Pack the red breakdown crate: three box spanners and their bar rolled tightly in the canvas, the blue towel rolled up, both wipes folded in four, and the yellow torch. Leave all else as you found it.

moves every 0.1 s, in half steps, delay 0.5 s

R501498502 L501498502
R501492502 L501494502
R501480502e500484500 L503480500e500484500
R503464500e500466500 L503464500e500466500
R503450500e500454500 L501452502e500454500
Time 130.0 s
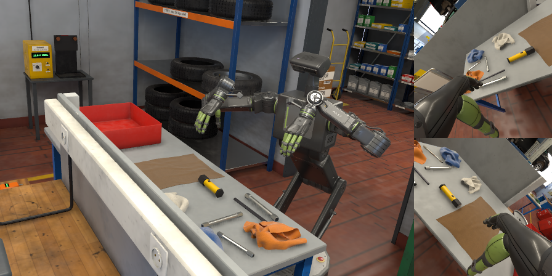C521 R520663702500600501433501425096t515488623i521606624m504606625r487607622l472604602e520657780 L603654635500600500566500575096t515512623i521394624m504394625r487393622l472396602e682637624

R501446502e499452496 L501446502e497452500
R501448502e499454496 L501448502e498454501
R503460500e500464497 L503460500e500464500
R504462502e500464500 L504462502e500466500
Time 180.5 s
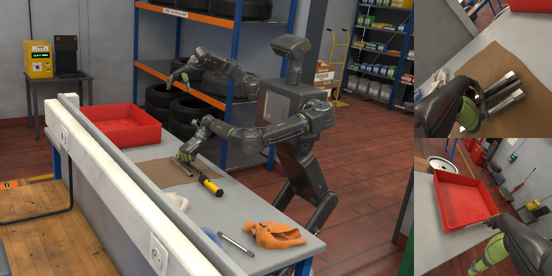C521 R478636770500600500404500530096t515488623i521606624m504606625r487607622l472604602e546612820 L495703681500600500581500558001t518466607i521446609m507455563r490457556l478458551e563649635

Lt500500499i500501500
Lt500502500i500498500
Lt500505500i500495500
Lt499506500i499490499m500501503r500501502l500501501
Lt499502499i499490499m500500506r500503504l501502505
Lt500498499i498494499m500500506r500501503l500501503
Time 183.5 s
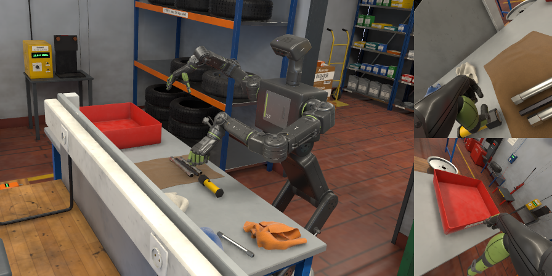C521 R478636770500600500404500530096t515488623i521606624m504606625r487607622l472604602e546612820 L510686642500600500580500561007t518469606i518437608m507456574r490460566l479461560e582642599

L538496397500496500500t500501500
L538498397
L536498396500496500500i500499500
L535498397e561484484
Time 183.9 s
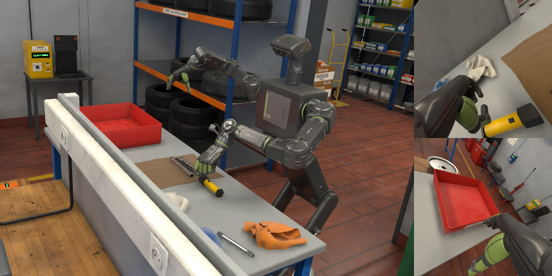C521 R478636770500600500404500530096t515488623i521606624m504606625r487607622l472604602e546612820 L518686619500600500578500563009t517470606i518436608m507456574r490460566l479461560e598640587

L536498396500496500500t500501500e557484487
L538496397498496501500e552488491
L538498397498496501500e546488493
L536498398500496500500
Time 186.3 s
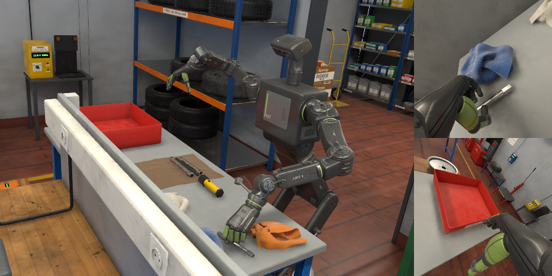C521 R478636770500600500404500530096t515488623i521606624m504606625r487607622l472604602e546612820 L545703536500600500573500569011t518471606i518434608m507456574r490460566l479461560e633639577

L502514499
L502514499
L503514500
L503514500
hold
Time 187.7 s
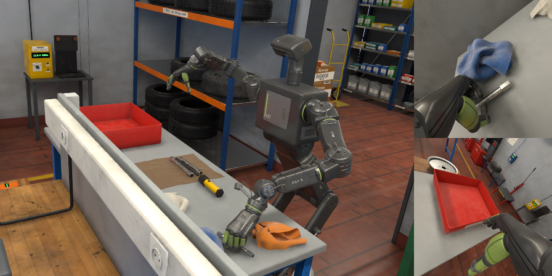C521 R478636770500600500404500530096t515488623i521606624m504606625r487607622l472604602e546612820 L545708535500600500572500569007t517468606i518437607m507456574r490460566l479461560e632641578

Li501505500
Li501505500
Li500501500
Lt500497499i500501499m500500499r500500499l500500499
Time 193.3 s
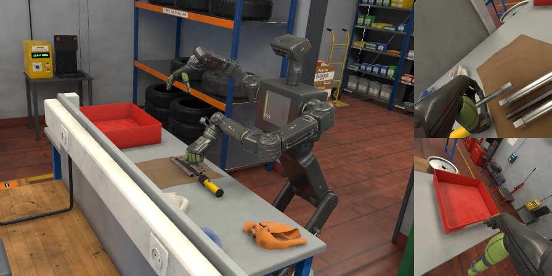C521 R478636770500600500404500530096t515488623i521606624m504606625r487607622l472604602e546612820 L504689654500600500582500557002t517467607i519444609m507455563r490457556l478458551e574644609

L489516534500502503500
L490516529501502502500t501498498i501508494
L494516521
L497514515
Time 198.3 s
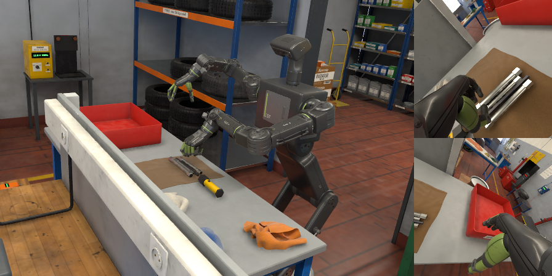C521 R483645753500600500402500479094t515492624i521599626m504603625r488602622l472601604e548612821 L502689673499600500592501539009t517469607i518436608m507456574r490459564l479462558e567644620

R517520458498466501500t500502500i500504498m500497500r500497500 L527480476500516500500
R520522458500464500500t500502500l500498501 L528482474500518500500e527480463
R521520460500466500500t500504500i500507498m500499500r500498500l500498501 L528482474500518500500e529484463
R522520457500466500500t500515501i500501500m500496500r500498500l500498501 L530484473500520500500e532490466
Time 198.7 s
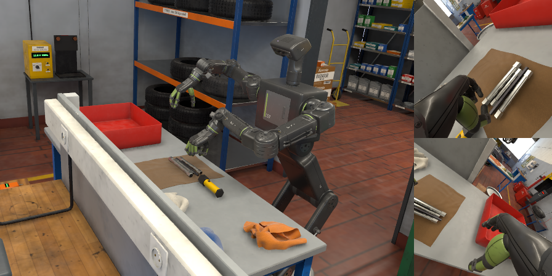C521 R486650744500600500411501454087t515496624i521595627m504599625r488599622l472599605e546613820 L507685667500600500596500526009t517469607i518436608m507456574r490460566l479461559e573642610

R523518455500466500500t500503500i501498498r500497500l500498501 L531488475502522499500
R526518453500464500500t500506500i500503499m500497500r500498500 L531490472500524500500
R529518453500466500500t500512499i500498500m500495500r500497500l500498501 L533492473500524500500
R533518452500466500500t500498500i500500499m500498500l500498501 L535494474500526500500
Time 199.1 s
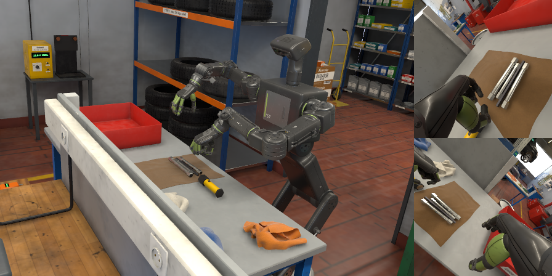C521 R490656735500600500427500432083t515498624i520595627m504596625r488596622l472597606e542615819 L513682662499600500599501513009t517469607i518436608m507456574r490460566l479461559e579640602

R535516451500468500500t500496500i500492499m500497500r500496500l500497501 L537496473500530500500
R523508468498482501500t500492500 L537498473502530499500
L534498475502528499500
R503498500500500500500 L521498485500518500500
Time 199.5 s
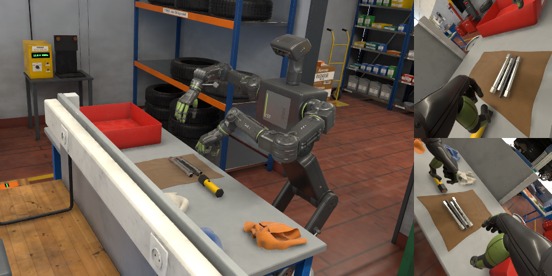C521 R494660726500600500445500417073t515505625i521594626m504593625r488594622l472595607e536618815 L518679657500600500600500498009t517469607i518436608m507456574r490460566l479461559e587638594

L509498495
Rl500499500
hold
Rl501499501
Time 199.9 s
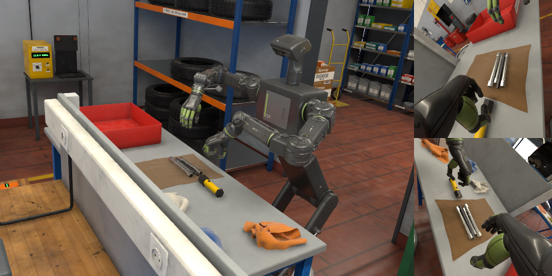C521 R500663717500600500464500407070t515505625i521589625m504589625r488590622l472592608e529621811 L526679650500600500597500474009t517469607i518436608m507456574r490460566l479461559e598637586

Rl501499501
R506496498 L504500499
Rl500501500
R504498499 L503500497
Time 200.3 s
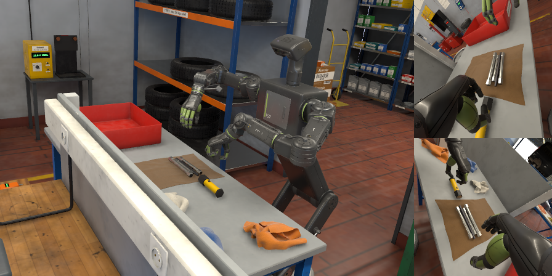C521 R500663717500600500463500407070t515504625i521589625m504589625r488590622l472591608e529621811 L528679649500600500595500469009t517469607i518436608m507456574r490460566l479461559e602636584

hold
hold
hold
Lt500501501i500499502m500500502
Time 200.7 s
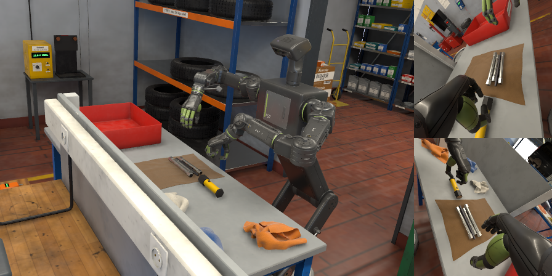C521 R500663717500600500463500407070t515504625i521589625m504589625r488590622l473590609e529621811 L528679649500600500595500469009t517469607i518436608m507456574r490460566l479461559e602636584

Lt501508509i499491511m499499511r500501505l500500501
Lt501522516i500475517m498490532r499499524l501503512
Lt499535516i501466514m497461547r497474550l499489539
Lt498534508i504472505m498441539r497443551l494457547
Lm499447520r499442532l492434530
Lt498510498i503493498m500474503r500460508l492444506
Li501494498m500490499r500483498l499474495
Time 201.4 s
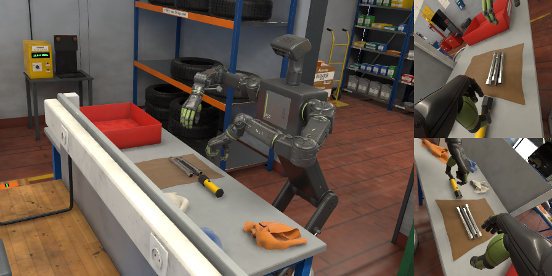C521 R500663717500600500463500407070t515504625i521589625m504589625r488590622l473592608e529621811 L528679649500600500595500469015t518473612i517431616m506456580r490461568l479462560e602637584

Lr500489498l500491495
B500497500
B500488500
B500476499
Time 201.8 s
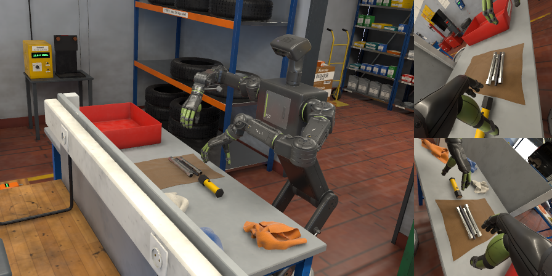C521 R500663717500600500463500407070t515504625i521589625m504589625r488590622l473592608e529621811 L528679649500600500595500469095t516510624i520401626m504399626r488408624l472413609e602637584

B500464499
B500455499
B500449498
R501498504 B500448498
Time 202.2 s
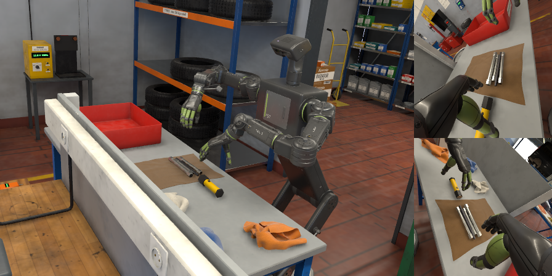C521 R500663717500600500463500407070t515504625i521589625m504589625r488590622l473592608e529621812 L528679649500600500595500469096t515512623i521397625m504394625r488394622l472399604e602637585

B500451499
B500456499
B500465499
B500476499
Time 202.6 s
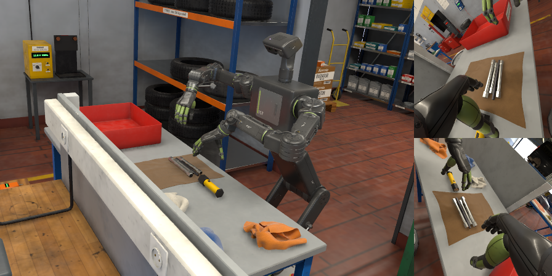C521 R491663732500600500463500407070t515504625i521589625m504589625r488590622l473592608e522621824 L519679664500600500595500469096t515512623i521397625m504394625r488393622l472399604e593637597

B500488500
hold
hold
hold
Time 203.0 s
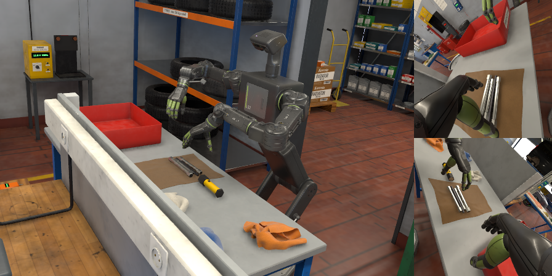C521 R479663751500600500463500407070t515504625i521589625m504589625r488590622l473592608e510621842 L507679682500600500595500469096t515512623i521397625m504394625r488393622l472399604e582637615

hold
hold
hold
hold
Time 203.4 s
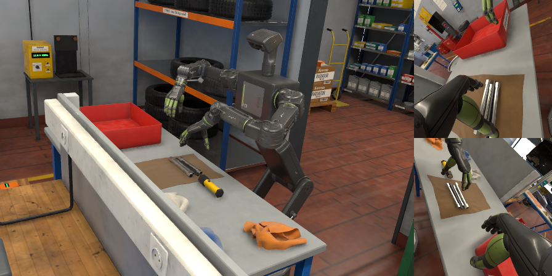C521 R477663754500600500463500407070t515504625i521589625m504589625r488590622l473592608e506622848 L505679686500600500595500469096t515512623i521397625m504394625r488393622l472399604e579637620

hold
hold
hold
hold
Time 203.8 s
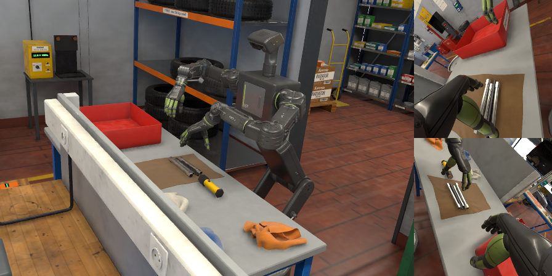C521 R477663754500600500463500407070t515504625i521589625m504589625r488590622l473592608e507621848 L505679686500600500595500469096t515512623i521397625m504394625r488393622l472399604e578637620

hold
hold
hold
hold
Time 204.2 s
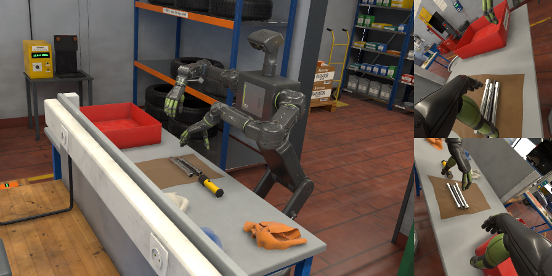C521 R477663754500600500463500407070t515504625i521589625m504589625r488590622l473592608e507621848 L505679686500600500595500469096t515512623i521397625m504394625r488393622l472399604e578637620

hold
R503498500
hold
hold
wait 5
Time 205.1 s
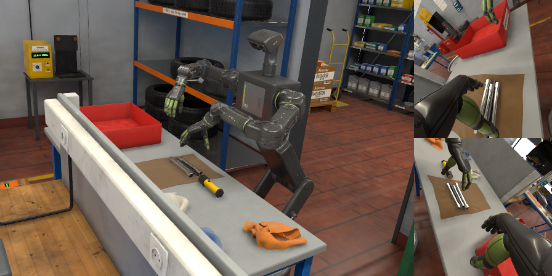C521 R477663754500600500463500407070t515504625i521589625m504589625r488590622l473592608e507621848 L505679686500600500595500469096t515512623i521397625m504394625r488393622l472399604e578637620

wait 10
L512500493500508500500t500495502i500499500m500501501r500504500l499500500
L523502487500514500500t500490503i500501501m501502501r500507500l500502501
L527504483500516500500t500494501i500503500m500505500r500504500
L529502484500518500500t500495500i500504500m500509499r500505500l500502501
L529502484500518500500m500504499r500504500
L527502483501518502500i500504499m500505500r500505500l500502501
L526504484501516502500m500505500r500505500
L526504484500516500500t500495499i500503498r500505500l500503501
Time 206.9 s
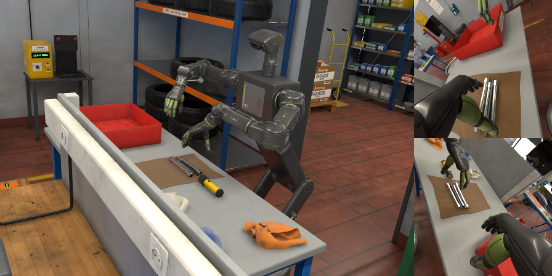C521 R477663754500600500463500407070t515504625i521589625m504589625r488590622l473592608e507621848 L507680684500600500593500462095t515506625i521398625m504395626r488398622l472402605e581636619

L529504484500518500500t500496500i500499499m500505500r500505500
L527504483500518500500t500495500i500502499m500505500r500505500l500503501
L526502484502518499500t500496500i500504500m500505500r500505500l500503501
L526502484502516499500t500496500m500505500r500505500l500505501
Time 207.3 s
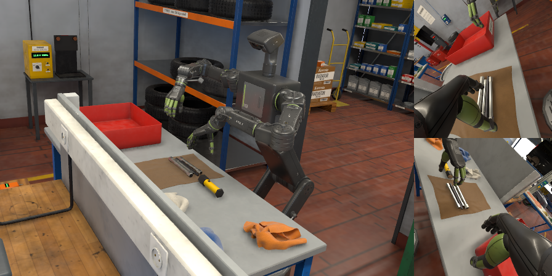C521 R477663754500600500463500407070t515504625i521589625m504589625r488590622l473592608e507621848 L513681680499600500587501450084t515502625i521406627m504402625r488403622l473404607e588636616

L527504483500516500500t500496500i500505500m500505500r500504500l500504501
L527504483500518500500t500496500i500505500m500505500r500505500l500505501
L527502486500518500500t500496500i500505500m500505500
L526504484500516500500t500496500i500505500m500505500r499505500l500505500
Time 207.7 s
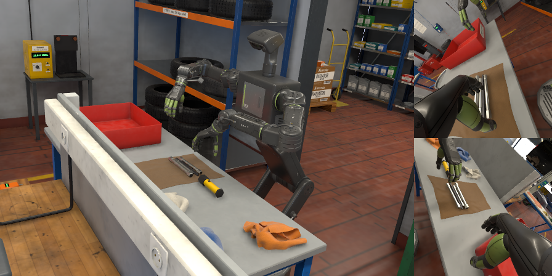C521 R477663754500600500463500407070t515504625i521589625m504589625r488590622l473592608e507621848 L518682677499600500579500439075t515498625i521408625m504409625r488409621l473408608e595636614

L523508487500514500500t500496500i500505500m500505500r499504500l500504500
L521510488500514500500t500496500i500505500m500505500r500505500l500504500
L518514490500512500500t500496500i501505500
L515518493500510500500t500496500i501505500m500504500r500504500l500504500
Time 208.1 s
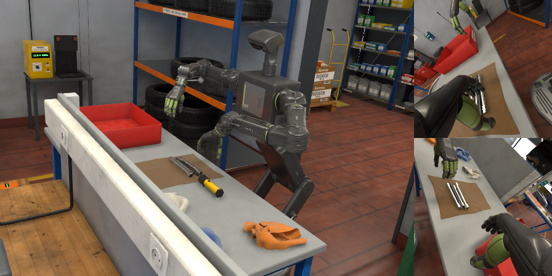C521 R477663754500600500463500407070t515504625i521589625m504589625r488590622l473592608e507621848 L523683674500600500572500430065t515494625i521414625m504414625r488414621l473413609e601636613

L512522498500508500500t500496500
L510524500500506500500t500496500i500503500m500503500r500504500l500504500
L507526499500506500500t500495500m500502500
L507528499500506500500t500495500i500503500m500503500r500503500l500503500e498504501
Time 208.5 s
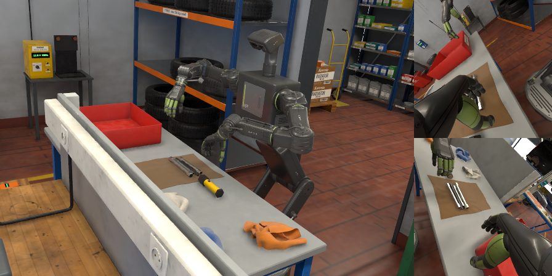C521 R477663754500600500463500407070t515504625i521589625m504589625r488590622l473592608e507621848 L528685671500600500562501422053t515489625i520420625m504421625r487420622l473419609e605636613

L507526499500506500500t500495500r500502500
L507524499t500497499i500503500m500501500
L506514501500502500500t499500500i499500500
Lt500496499i500503500m500501500
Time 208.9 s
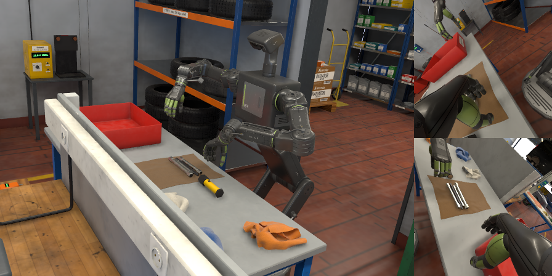C521 R477663754500600500463500407070t515504625i521589625m504589625r488590622l473592608e507621848 L530690670500600500557500418045t515484625i521425625m504425625r487424622l472423609e607638613

Lt500501500i499500500m500499500
Lt500496500i500502500m500501500
Lt500501500i500499500
hold
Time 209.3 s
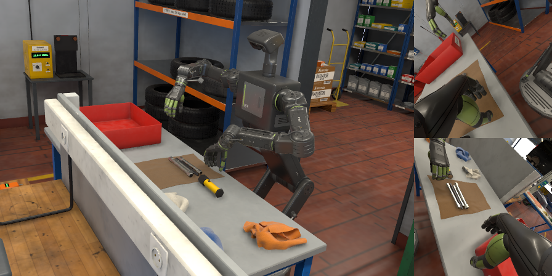C521 R477663754500600500463500407070t515504625i521589625m504589625r488590622l473592608e507621848 L531696670500600500554500416037t515479624i521428625m504427625r488427622l472425609e607639613

L501498502
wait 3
R504498499
R508498494497502497500
R516496487492502491500
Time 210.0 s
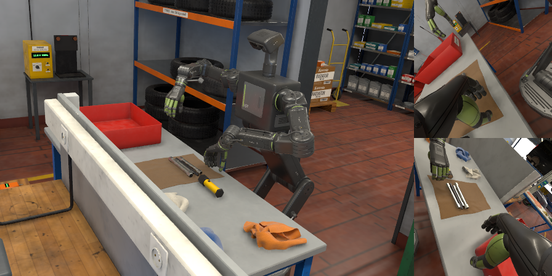C521 R477663754500600500463500407070t515504625i521589625m504589625r488590622l473592608e507621848 L531696670500600500554500416036t515478624i521428625m504428625r488427622l472425609e607640613

R524496478489504483500
R532494469484506477500
R541490459479508468500
R550486454476510461500
R555478447474514452500
R558470445472516443500
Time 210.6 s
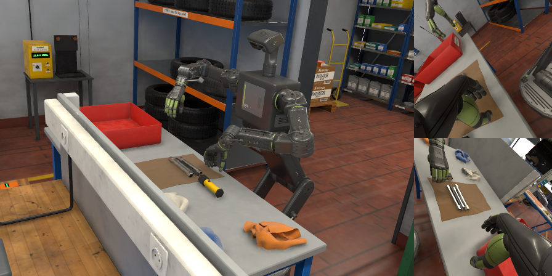C521 R479663752503600498462499408070t515504625i521589625m504589625r488590622l473592608e507622848 L531696670500600500554500416036t515479624i521428625m504428625r488427622l472425609e607640613

R559460442470518434500
R556452442471522426500
R550442441472524417500
R540436444474526411500
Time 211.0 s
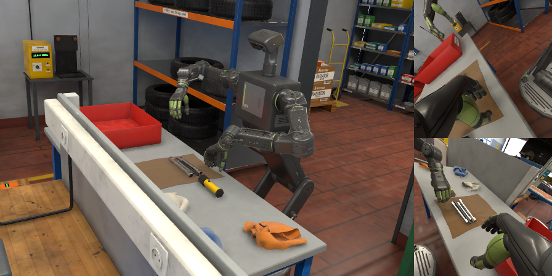C521 R487661743526595482455495411070t515504625i521589625m504589625r488590622l473592608e505623846 L531696670500600500554500416036t515479624i521428625m504428625r488427622l472425609e607640613

R524432447477528402500e482516481
R506434451481528394500e482514484
R487440456485530386500
R470454460490530380500
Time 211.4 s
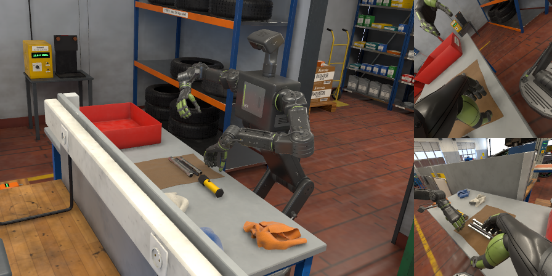C521 R501652730562566458442502419070t515504625i521589625m504589625r488590622l473592608e502626844 L531696670500600500554500416036t515479624i521428625m504428625r488427622l472425609e607640613

R457472463496530374500
R448492465500528373500
R449508466503524377500
R459518469503516384500
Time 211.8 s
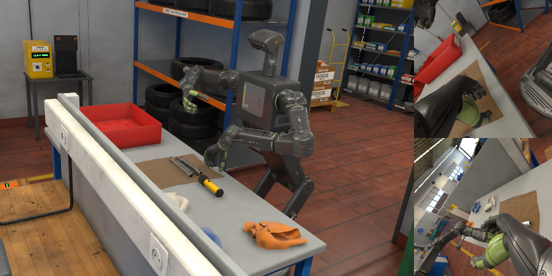C521 R507635717576503435439535429070t515504625i521589625m504589625r488590622l473592608e498630840 L531696670500600500554500416036t515479624i521428625m504428625r488427622l472425609e607640613

R466518468504512391500
R462522472506514397500e479510468
R450532476510520399500e482508471
R445546486516528402500e484506474
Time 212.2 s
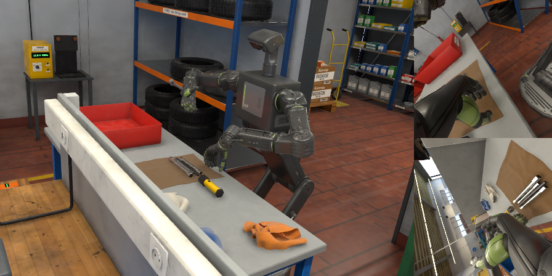C521 R495627707531445423477575438070t515504625i521589625m504589625r488590622l473592608e494635835 L531696670500600500554500416036t515479624i521428625m504428625r488427622l472425609e607640613

R451560494521532403500e484502474 L501498502
R466570499524532403500e484502474
R485570504524530409500
R503570510525528413500
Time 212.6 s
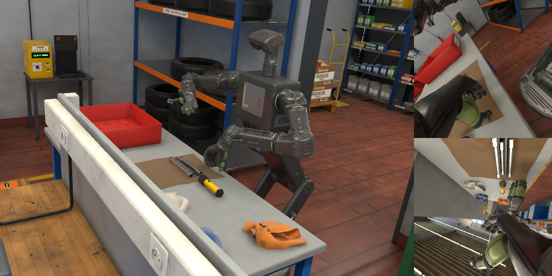C521 R483632700472446420535571439070t515504625i521589625m504589625r488590622l473592608e490639828 L531696670500600500554500416036t515479624i521428625m504428625r488427622l472425609e607640613

R520566515527524416500
R534560519528524420500
R543552522530522426500
R552540522531518434500
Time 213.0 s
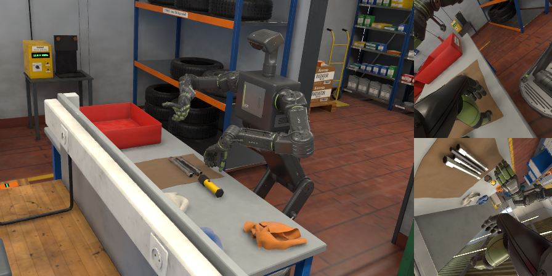C521 R471647699431496428564541436070t515504625i521589625m504589625r488590622l473592608e486640822 L531696670500600500554500416036t515479624i521428625m504428625r488427622l472425609e607640613

R556530524532516441500
R556522527531514446500
R554514525528510452500
R550506526527510457500
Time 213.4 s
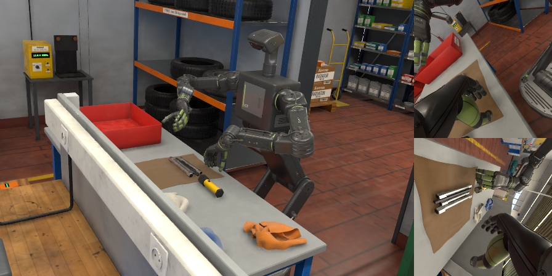C521 R474664702434554448568512427070t515504625i521589625m504589625r488590622l473592608e484640817 L531696670500600500554500416036t515479624i521428625m504428625r488427622l472425609e607640613

R546500525525508464500
R540498521522506470500
R534498519518504475500
R527496517515502480500
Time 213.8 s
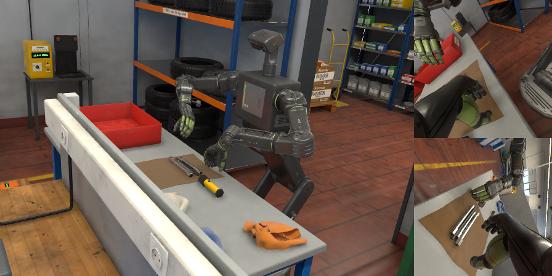C521 R485672708459586469561501421070t515504625i521589625m504589625r488590622l473592608e481639813 L531696670500600500554500416036t515479624i521428625m504428625r488427622l472425609e607640613

R520494512510502487500
R513496507506500492500
R508498504503500497500
hold
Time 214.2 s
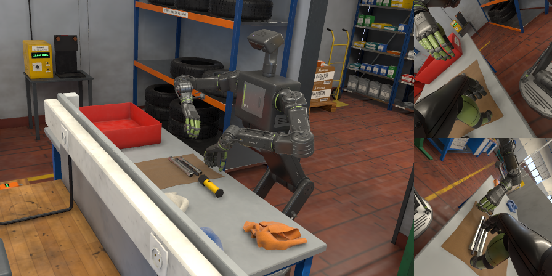C521 R498674714489599491555499417070t515504625i521589625m504589625r488590622l473592608e480639810 L531696670500600500554500416036t515479624i521428625m504428625r488427622l472425609e607640613

hold
R501498502500500500500
hold
R498498501
